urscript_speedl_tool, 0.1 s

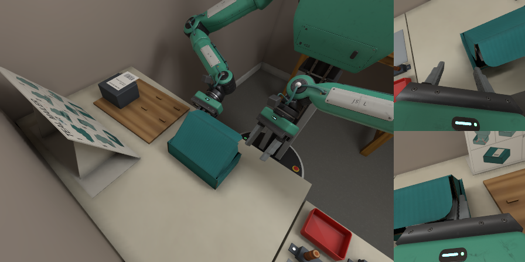R 9 540 476, -61 41 -68, -73 6 68, 2. L 213 493 345, -48 76 -43, -36 28 89, 67. Base. Camera 626, 5 77 64, 100 -6 0

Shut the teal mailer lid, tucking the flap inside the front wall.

speedl(in_tool([0.000, 0.000, 0.000, 0.00, 0.00, 0.00]), a=5) # right
rq_move(255) # right
speedl(in_tool([0.040, -0.037, -0.016, -0.89, -0.65, 1.28]), a=5) # left
rq_move(89) # left
set_base([0.000, 0.000, 0.00])
